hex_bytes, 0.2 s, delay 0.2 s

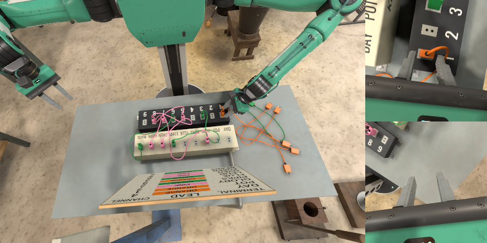R -474 494 339, 20 97 -16, -66 1 -76, 38. L 162 741 411, -50 87 -4, -9 0 100, 38. Camera 818, -6 90 44, 100 7 0

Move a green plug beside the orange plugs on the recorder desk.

7FF7FB7FD800800800A817F57F86D28F66CB5E6A82
